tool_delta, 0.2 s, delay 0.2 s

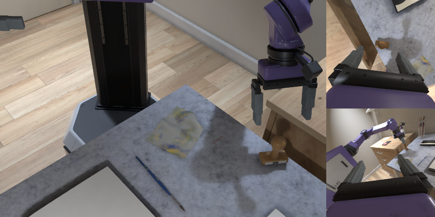R -293 378 687, 99 7 11, 9 24 -97, 94. L 257 546 534, 11 95 -30, -99 8 -8, 94. Camera 671, 1 70 71, 100 -1 0

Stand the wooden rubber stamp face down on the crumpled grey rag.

R500500500500500500500 L503502511495502496500
